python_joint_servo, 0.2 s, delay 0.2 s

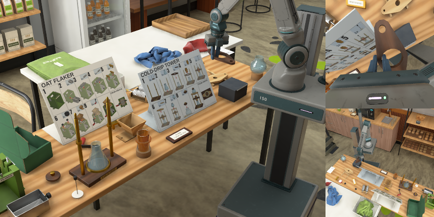R joints 53 16 -39 129 14 36 28, 66 -380 267, -4 -6 -100, -77 63 -1, 13. Torso joints 609. Base. Camera 1788 451 1119, -71 -47 -52, -55 83 0
arm.servo_j([0.922, 0.279, -0.682, 2.252, 0.236, 0.623, 0.487])
arm.gripper.move(0.013)
torso.move(0.609)
base.move(0.000, 0.000, 0.000)

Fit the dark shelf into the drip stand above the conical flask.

arm.servo_j([0.764, 0.198, -0.609, 2.284, 0.138, 0.645, 0.473])
arm.gripper.move(0.000)
